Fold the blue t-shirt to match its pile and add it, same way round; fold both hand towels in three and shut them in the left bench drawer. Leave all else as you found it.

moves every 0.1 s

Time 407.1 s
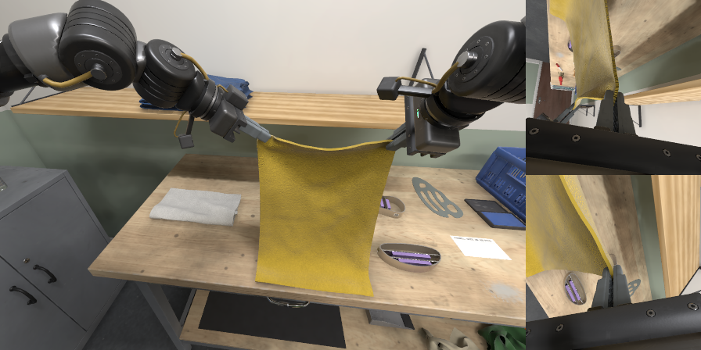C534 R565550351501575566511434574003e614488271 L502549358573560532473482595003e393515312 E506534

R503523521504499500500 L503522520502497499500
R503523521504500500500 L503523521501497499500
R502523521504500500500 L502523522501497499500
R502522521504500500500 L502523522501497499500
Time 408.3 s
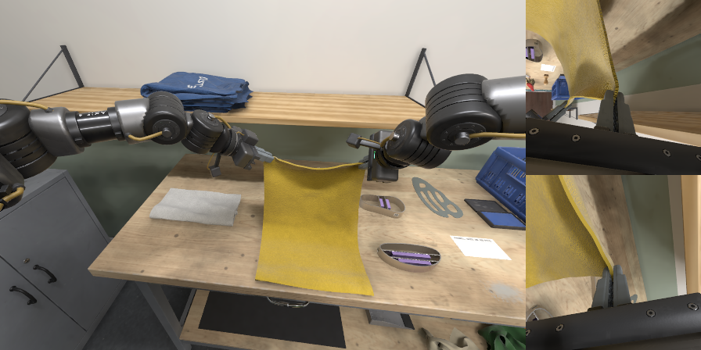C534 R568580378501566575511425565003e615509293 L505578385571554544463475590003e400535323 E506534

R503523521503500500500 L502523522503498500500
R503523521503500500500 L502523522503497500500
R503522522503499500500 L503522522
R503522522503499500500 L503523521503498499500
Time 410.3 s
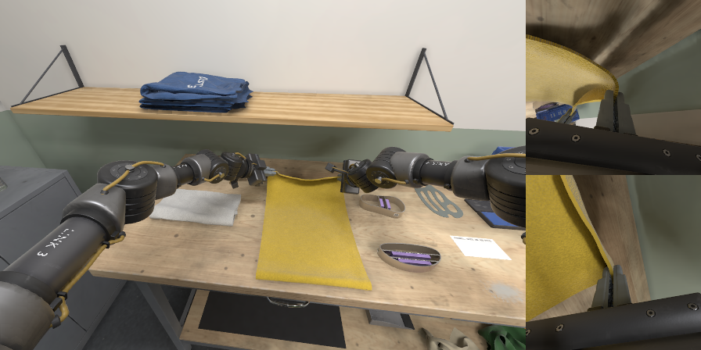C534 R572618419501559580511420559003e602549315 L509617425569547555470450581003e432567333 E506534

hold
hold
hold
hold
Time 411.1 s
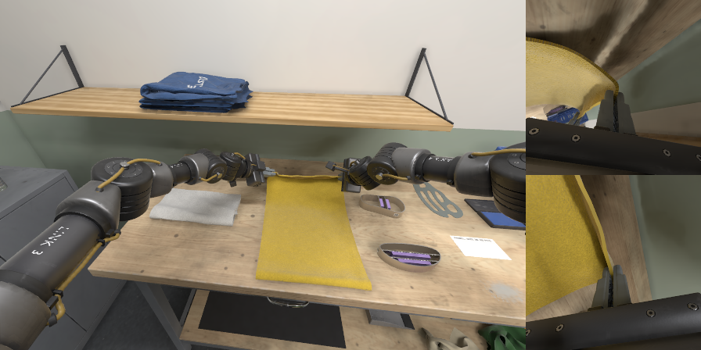C534 R572617417501563578510423563003e602547314 L509616423570548553481442579003e430565333 E506534

R498495487493501499500 L498495486510512509500
R498495486493501500500 L498497485510513509500
R498497485491500500500 L498497483509514509500e491483499
R498497483490500500500 L498498482508514509500
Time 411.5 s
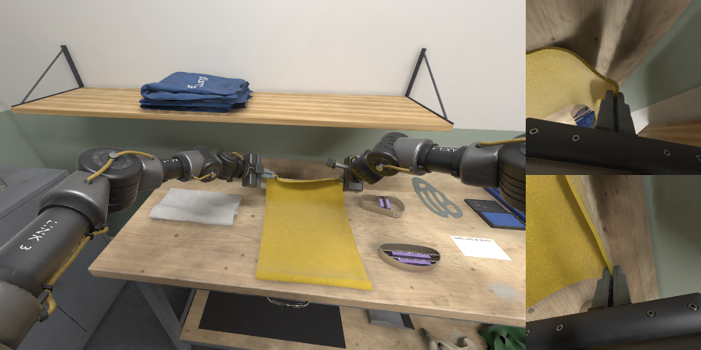C534 R571615411502572570510430571003e602542314 L508615416573551546503430572003e426560333 E506534

R498497482490500500500 L497497480508515509500
R498498480489500500500 L497498478507515508500
R497499479489501500500 L497498477507515508500
R497500479489501499500 L497500478507515509500
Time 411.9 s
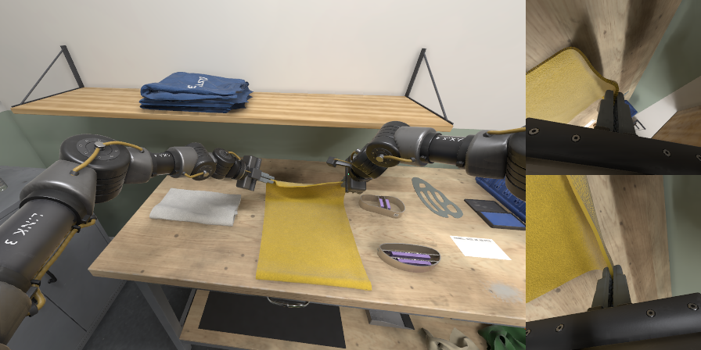C534 R570615402502581559511441580003e601537313 L507615407575555536526425561003e422553332 E506534

R498502479489500500500 L498501477507515508500
R498503479489500500500 L498503477506515507500
R498507478489500500500 L498507476506516507500e495495499
R498509478489500500500 L498509475506516507500e496495499
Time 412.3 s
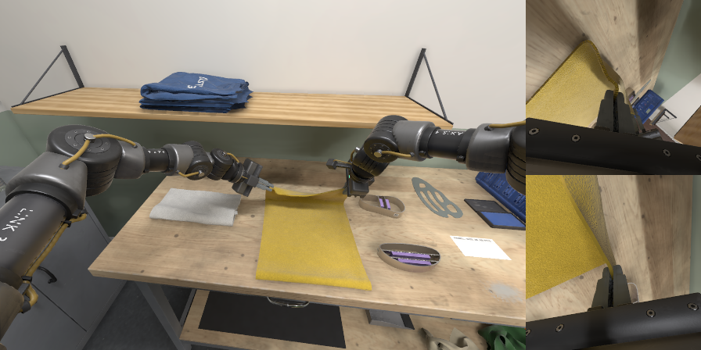C534 R569617393502589546511454588003e600535313 L506617398576561524547424545003e419549332 E506534

R498511478489500500500 L497512475506516507500e496497499
R498513478489500501500 L498513476506516507500e496500499
R498515477489500501500 L498514475505516507500e498502500
R498516477488500501500 L498516475505516507500e499502500
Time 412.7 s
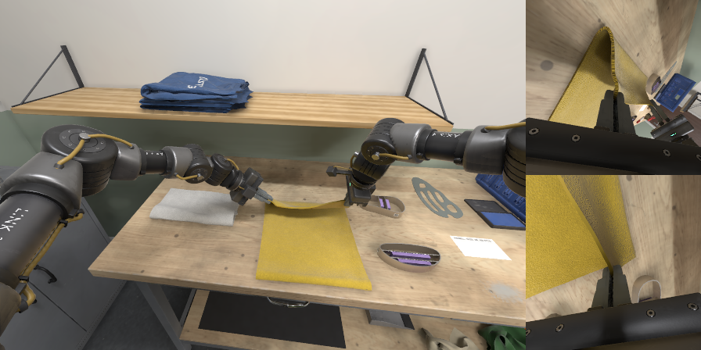C534 R569622384502595531511469594003e599535313 L505622387573567513562426527003e417549331 E506534

R497518477487500500500 L498519475505516507500
R498519479488500500500 L498520477505515507500
R498517483490500501500 L498518481504513506500e503505501
R499513487493500501500 L499513486503509504500e502507501
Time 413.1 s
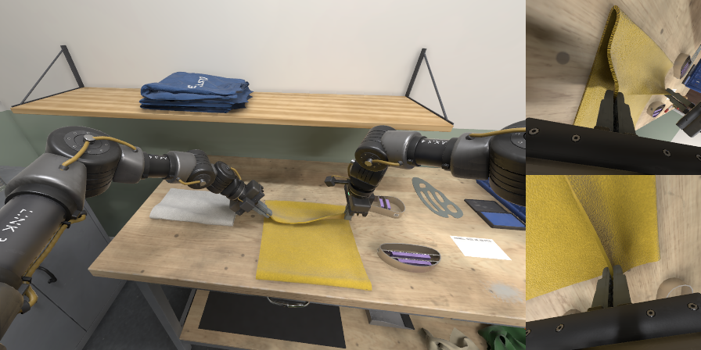C534 R568630376501599516511484598003e597539315 L505630378569572503572431508003e418550331 E506534

R499507492496500500500 L499508492501505502500e500502500
L500502497
hold
hold
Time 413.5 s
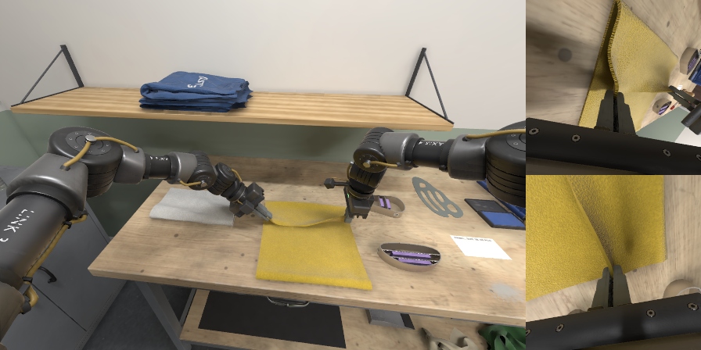C534 R568630375501599514511486598003e596539315 L505631377568573501573432506003e419550332 E506534

hold
R500502498499500500500 L499502498501501500500
R500504496498500500500 L499504496501503500500
R500507494497500500500 L499506494501505501500
R500508493497500501500 L499506493501506501500
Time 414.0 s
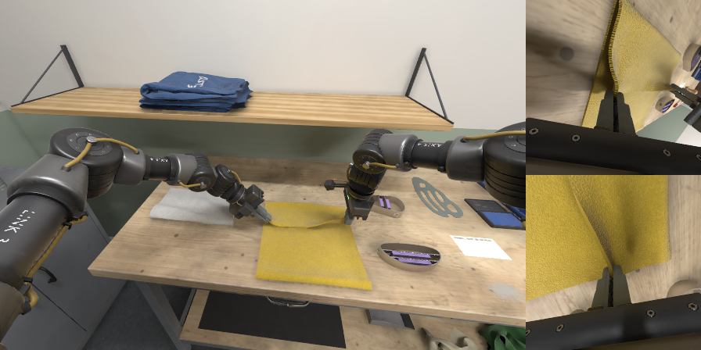C534 R568632374501599512511488599003e596540316 L504632376568573500573432503003e419550332 E506534

R500508493497500501500 L499505493502505501500e499506500
R500506495497500500500 L499504495501504501500e498507500
R499503497 L499502497
hold
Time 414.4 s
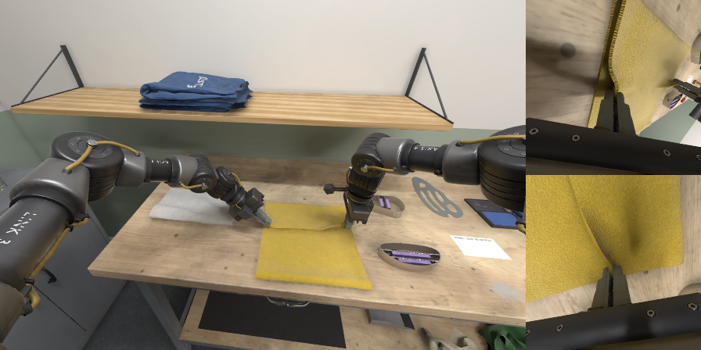C534 R568634371501600508511492599003e595542316 L504634374567574497574433498003e419552332 E506534

hold
hold
hold
hold
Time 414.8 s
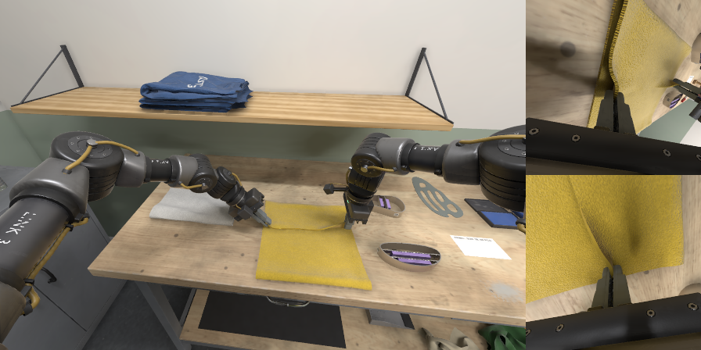C534 R568634371501600508511492599003e595541316 L504634374567574497574433498003e419552332 E506534

R500499500500500500519 L500500500500500500513
R500500499
hold
hold
hold
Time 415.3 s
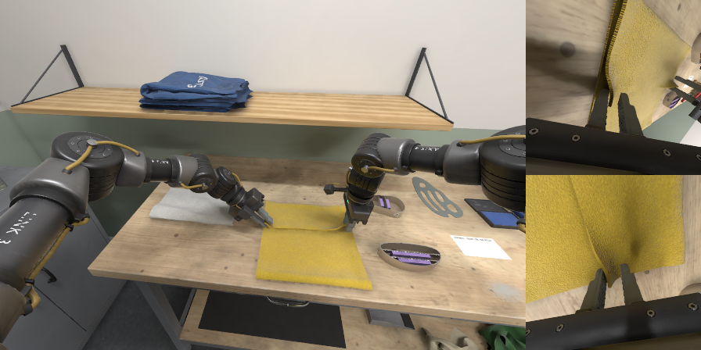C534 R568634371501600508511491599022e596541316 L504634374567574497574433498016e419552332 E506534

hold
hold
R500500499
R500500498 L500499500
hold
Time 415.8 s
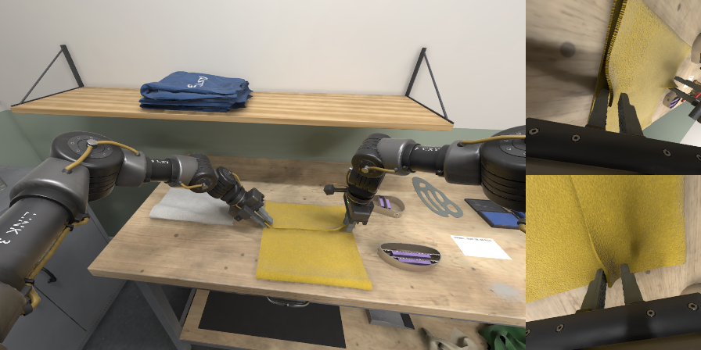C534 R568635371501600508511492599022e596541316 L504634374567574497574433498016e419552332 E506534

hold
hold
R499500495 L496499500
R498501489 L492497500
R498500483499500500500 L488495500
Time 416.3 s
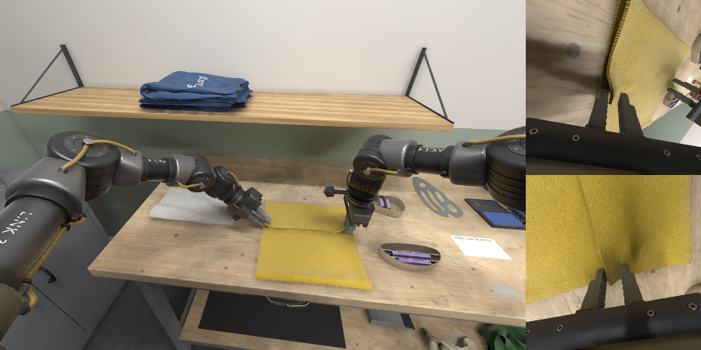C534 R567635368501600508511492599022e598541315 L502633374567574497574433498016e417551331 E506534

R497500478498500501500 L485492499500499501500
R497499476 L483488498500494503500
R497498476 L483486495499490505500
R498495479 L487486492497487507500
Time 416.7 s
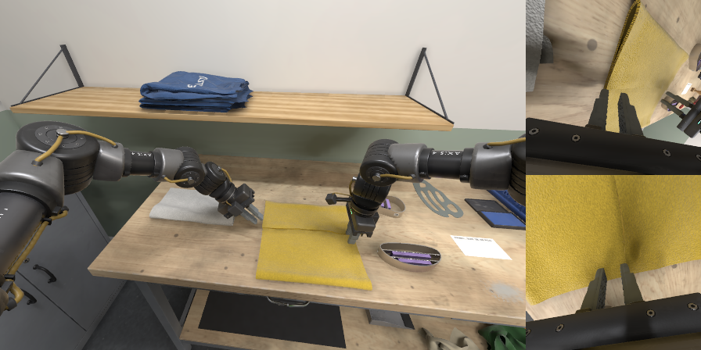C534 R566634358500600507511493599022e603540313 L495628372563578502577437506016e411546329 E506534

R498494481500500500500 L492487490496486507500
R498493484 L497488489496485507500
R499492485501500500500e506489495 L498490488495484507500
R499489488e505488495 L499491487495484507500
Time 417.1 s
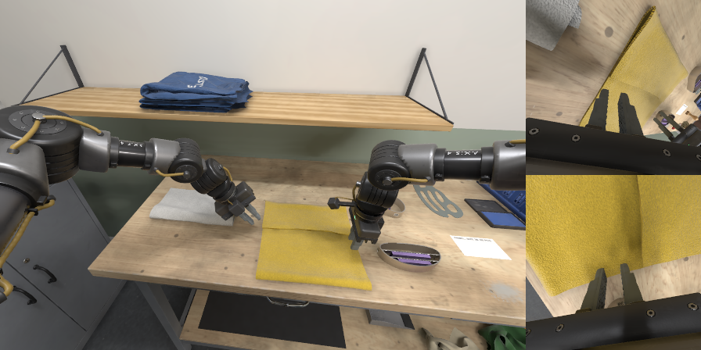C534 R566632352501600508511492599022e607537310 L493624368554584510579446528016e409540328 E506534

R499488489 L500492486496484507500
R499489492500500500500 L501495487496487506500
R500492495 L501496491497491504500
R500496498 L500499496498495503500
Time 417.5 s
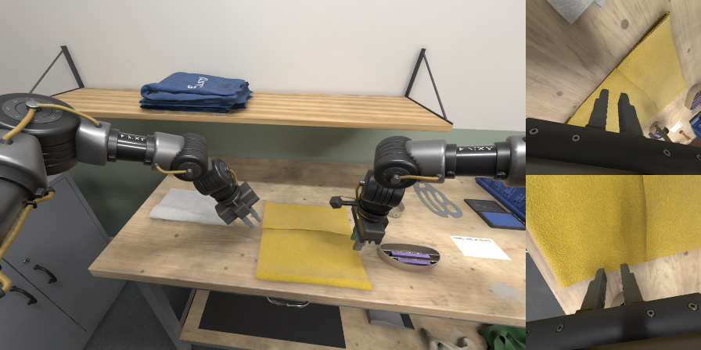C534 R565627349501600509511491599022e609534309 L494622363545588515577453544016e411535327 E506534

L500500499
hold
hold
R500499500
hold
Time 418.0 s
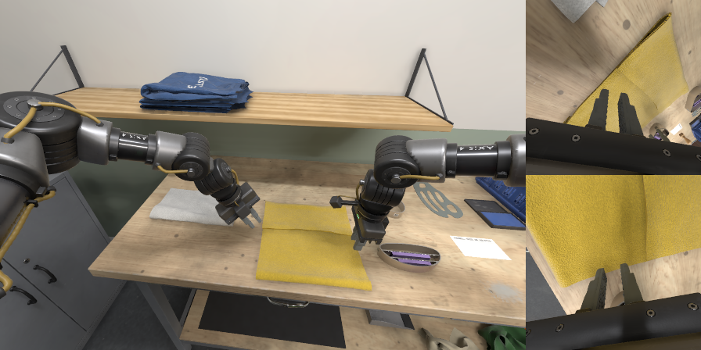C534 R566627349501600508511492599022e609534308 L494622363544588514577454544016e412534327 E506534

hold
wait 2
R500499498500500500520 L501500497499497501526
R500498495 L502500494498493502500
R500497493 L503500490497488503500e511491500
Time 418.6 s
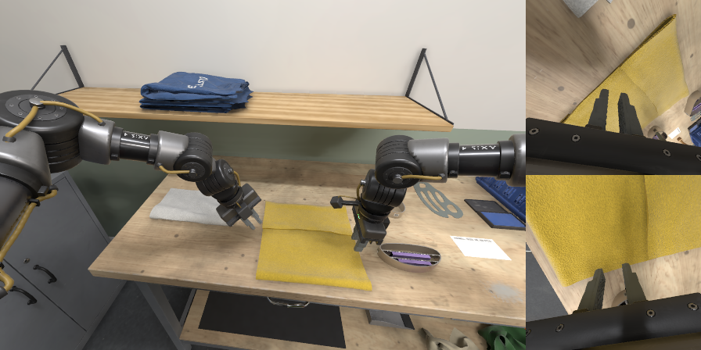C534 R566627348501600508511492599034e609533308 L494622361542590515575456550022e413534327 E506534

R500497491 L503500487496485504500e515489500
R500498489 L504500484495484505500e517492501
R500499488 L504501484495484505500
R500499488 L504501484495484506500
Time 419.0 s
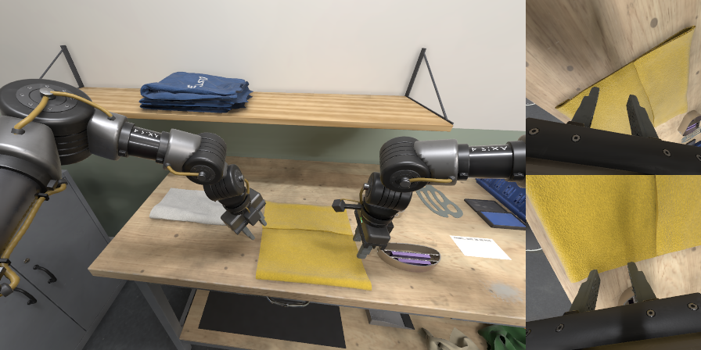C534 R565626343501600508511492599042e611532307 L496622355532593518563465569042e419530328 E506534

R500499488 L503501484495484506500
R500499487 L504501482494483505500
R500500487 L504501481495483505500
R499500486 L504502480495484506500
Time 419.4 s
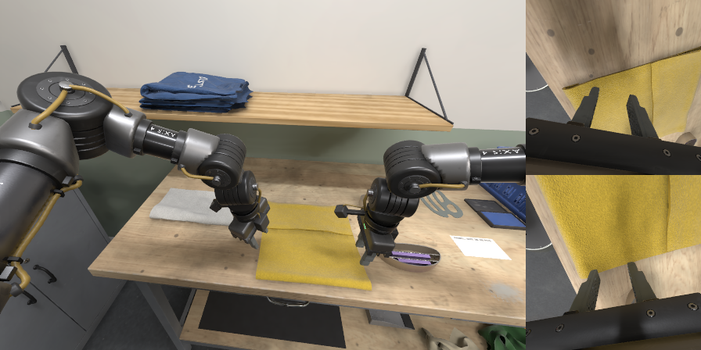C534 R565626338501600509511491599042e613532305 L497623348520596517547475585042e428528328 E506534

R500501485 L504504479495484506500
R500502484 L504506479495484506500
R500503484 L504507478495484506500e527498499
R499504483 L504509477495484505500
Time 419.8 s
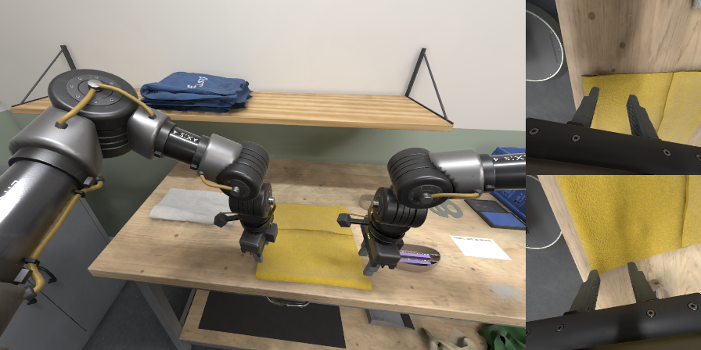C534 R565627332501600509511491599042e616532304 L499625339509599513527485595042e438527328 E506534

R500504482 L504509477495484505500
R500503485 L503508480495487505500
R500502489 L502505486497491504500
R499502494 L501503492
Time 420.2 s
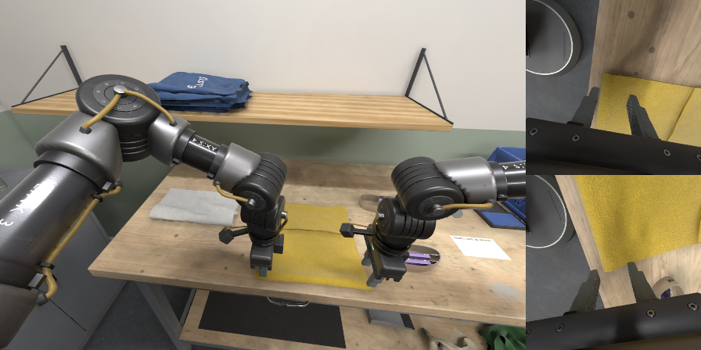C534 R566628326501600509511491599042e617533303 L500628332501600509511491599042e446529329 E506534

L500501498499499500500
L500500500
L500500500500500500500
hold
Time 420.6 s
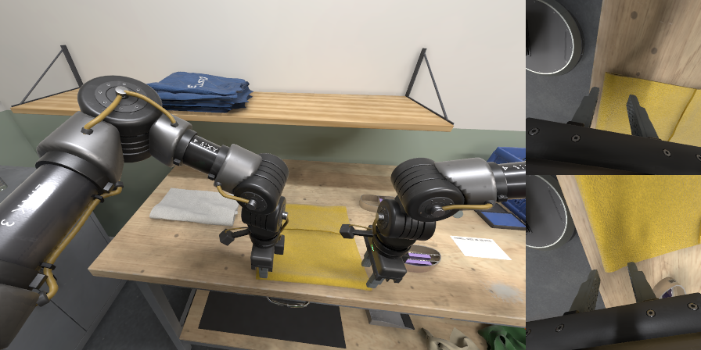C534 R566628326501600508511492599042e617533303 L501629331501600508511492599042e447529328 E506534

hold
hold
hold
hold
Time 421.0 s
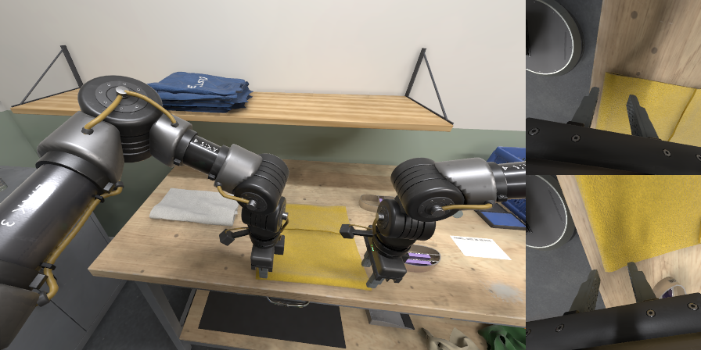C534 R565628326501600508511492599042e617533303 L501629331501600508511492599042e447529328 E506534

hold
hold
R500504499501500500489 L500503500500500500489
R499508499502500499500 L500507499501500500500
R499512499502500499500 L499511498502500499500
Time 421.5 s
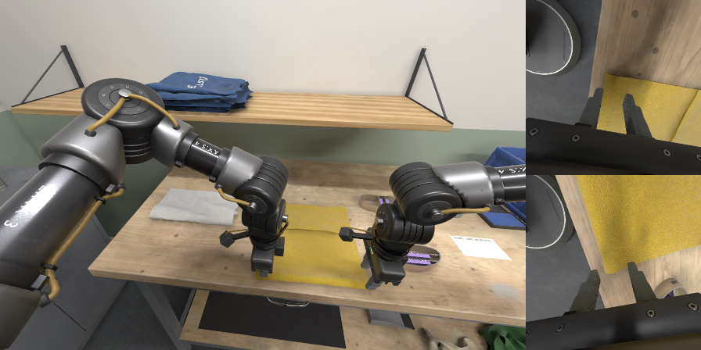C534 R565630326501599510511490599036e617534304 L501630331501600509511491599031e447530329 E506534

R499514500503500500500 L499514498503500499500
R500516499503500500500 L499516498503500500500
R500516498503500500500e499509503 L500515498503500500500
R500513498503500500500 L500513498503500500500
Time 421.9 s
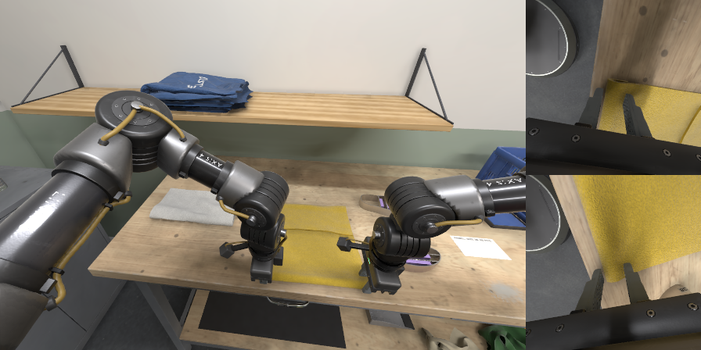C534 R565637325501599514511486598031e616539305 L500637330502599513511486598031e448534330 E506534

R499509499 L499509499
L499504499501500500500
hold
hold
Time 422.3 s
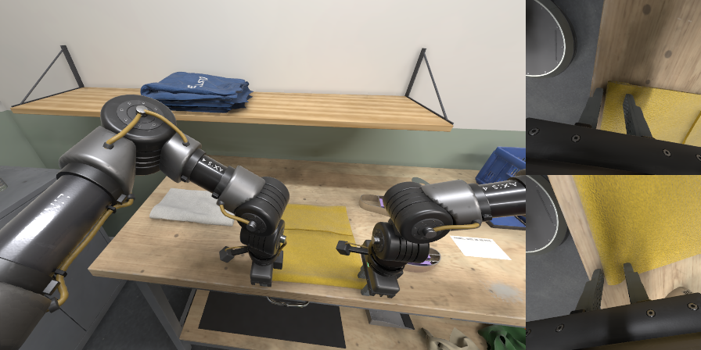C534 R565638325501599515511485598031e616540306 L500638330502599515511485598031e449536330 E506534

L499501500
R500501500500500500493 L499501500500500500493
R500501501 L500501501
R500501502
R501501502500500500493 L500501502500500500493
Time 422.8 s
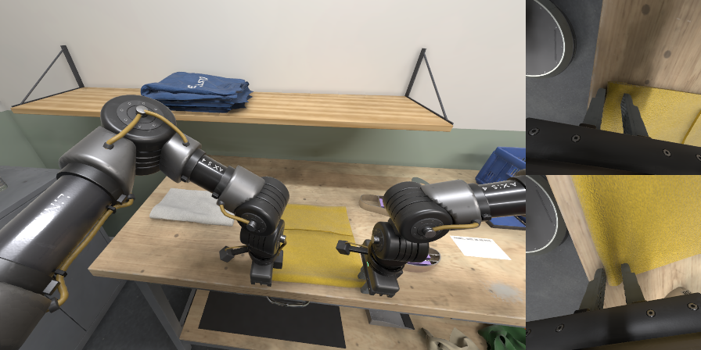C534 R565638326501599515511485598020e616540306 L500638331502599515511485598020e449536330 E506534

R501501502 L500501502
R501501503500500499493 L500502503499500500493
R500502503
R500502503500500500495 L500503503500500500494
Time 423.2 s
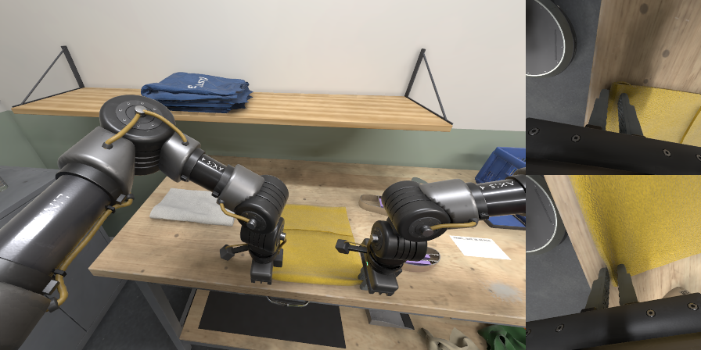C534 R565638326502599516511484598011e616540307 L501638332502599515511485598013e449536331 E506534

R501502503 L500503504
R501503503500500500496 L499504503500500500495
L499504502
L499504502499500501497
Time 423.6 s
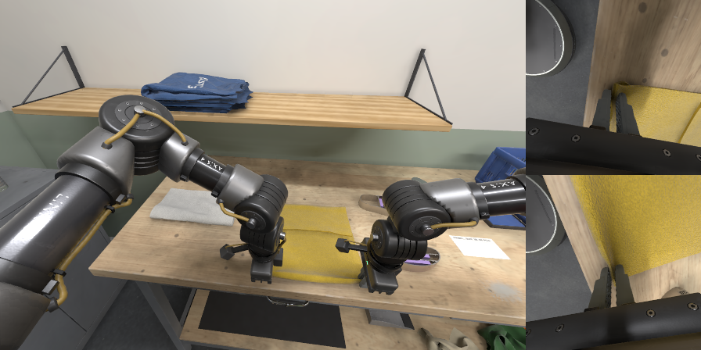C534 R565638327502599516511484598008e616540307 L501638332503599515511484598008e449536331 E506534

hold
R501504502499500500497
L499504501500500500500
L499505501500500500497
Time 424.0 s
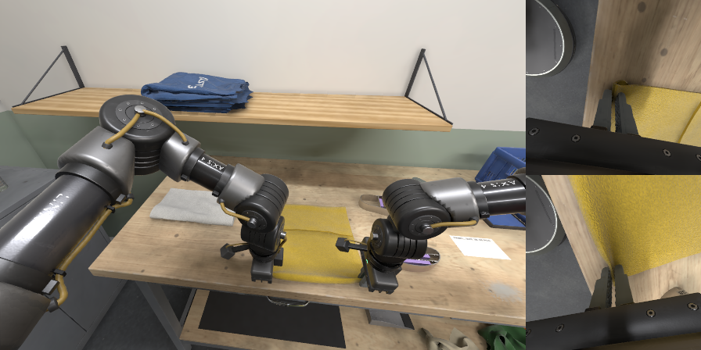C534 R565638327502599516511484598007e616540306 L501638332502599516511484598006e449536331 E506534

hold
R501503501 L498504501
R501498502 L498498503e502494498
R501490505 L499491505e498489498
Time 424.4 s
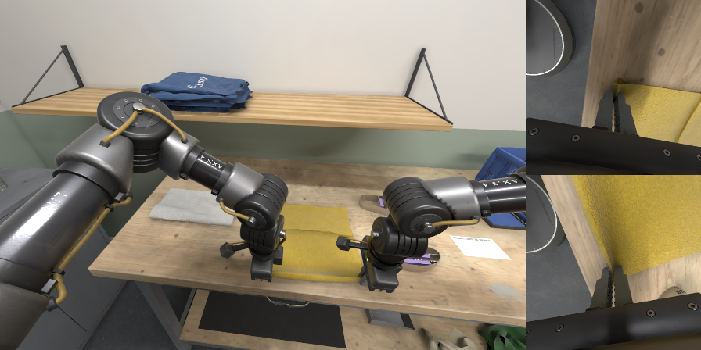C534 R565637327502599515511485598006e616539306 L500637333502599515511485598005e449535330 E506534

R501481509500500500490 L500482509e496485497
R501474513 L500474513
R501473517 L501474517
R501477521 L502477521501500500500
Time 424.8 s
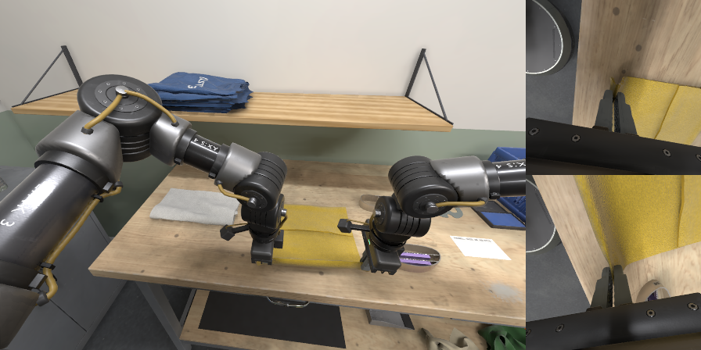C534 R566627333501599515511485598005e617533304 L501627339502599515511485598005e447529329 E506534

R502481526501500499500 L503481526
R503484530502500500500 L503484530502500500500
R503488531502500500500 L503488531
R503491531 L503491532
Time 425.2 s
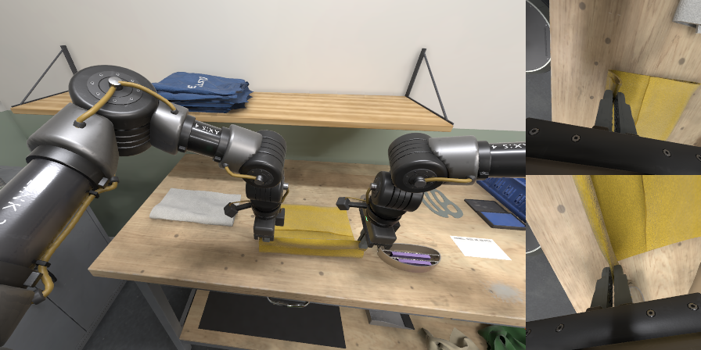C534 R567621345502599517511483598005e614530304 L502621350502599516511484598005e446526327 E506534

R503494531 L503494532502500499500e506499499
R503496533502500500500 L503496533
R503498533 L503498533
R503500533502500500500 L504500533502500500500
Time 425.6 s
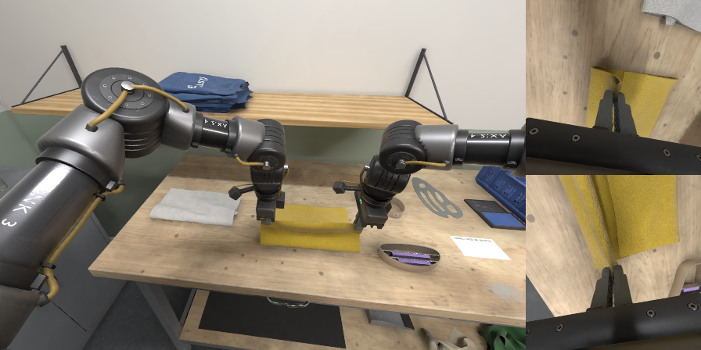C534 R568619359501598518511482598005e610531307 L503620364503598518511482598005e449526327 E506534

R503504532503500500500e485503509 L503504532503500500500
R503507532 L503507532503500499500
R503509531503500499500 L502510532503500499500
R503511530503500499500 L503511531
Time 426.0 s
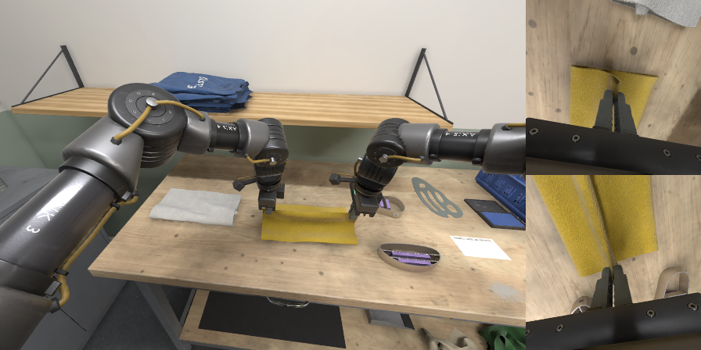C534 R569622372502598521511479597005e603533311 L504623378503598521511479597005e455532328 E506534

R503514530504500499500 L503514529503500500500
R503515528504500500500 L503515528504500500500
R502514522503500500500 L502514522
R501510516 L502511516502500499500
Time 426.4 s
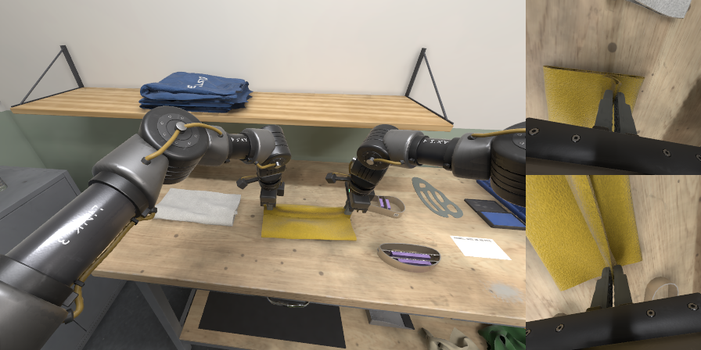C534 R569628382502597525511475596005e597539315 L505629388503597524511476596005e461540328 E506534

R501506508 L500506508
L499502502501500500500
R500500499501500500500
R500499499
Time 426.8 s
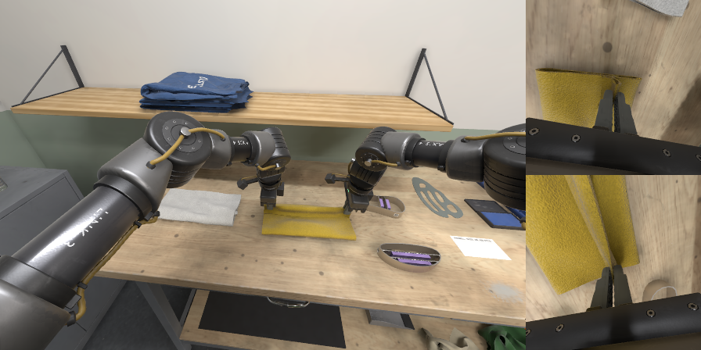C534 R570629384502597526511474596005e596540316 L505630389504597525511475596005e462542328 E506534

hold
hold
R500503501 L500503501
R500507502 L500506502
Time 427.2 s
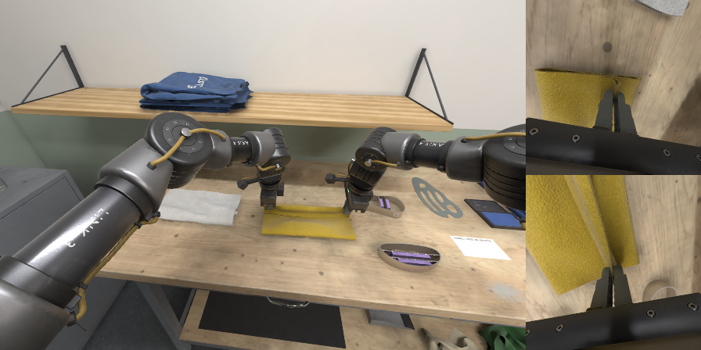C534 R570630384502597525511474596005e596541316 L505630390504597525511475596005e463542328 E506534

R500509503499500500500 L501508503499500500500e506512500
R501508503 L501508503e506514500
hold
R500502501 L500502500500500500500
